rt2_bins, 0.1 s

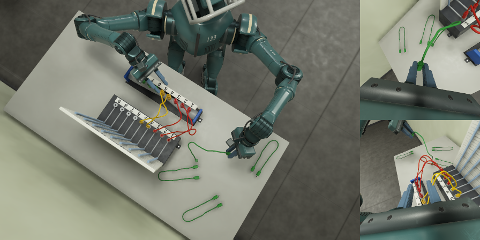R 407 -111 329, 45 65 -61, 82 -57 0, 34. L 619 212 272, 47 -24 -85, -87 -31 -39, 15. Base. Camera 639 10 1187, -13 -3 -99, -17 98 0

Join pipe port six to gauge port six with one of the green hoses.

0 128 128 128 128 128 128 176 118 120 145 112 129 137 255 128 128 128
